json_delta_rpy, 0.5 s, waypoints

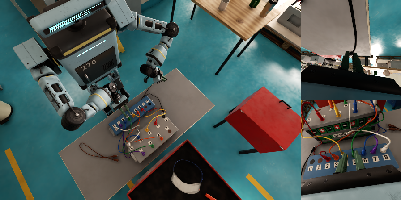R 383 -27 101, 79 2 -62, 4 -100 2, 22. L 327 363 74, 34 57 -75, -86 51 0, 12. Base. Camera 734 -132 1149, -29 26 -92, 63 77 2

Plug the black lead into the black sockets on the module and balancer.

{"right": {"position": {"x": 4.3, "y": 57.2, "z": 47.3}, "rotation": {"roll": -0.3, "pitch": 1.7, "yaw": 10.2}, "grip": 0.32}, "left": {"position": {"x": 10.7, "y": -9.5, "z": 92.9}, "rotation": {"roll": -5.5, "pitch": 3.8, "yaw": -18.8}, "grip": 0.00}, "base": {"forward": 0.1, "left": 0.0, "turn_left": 0.0}}
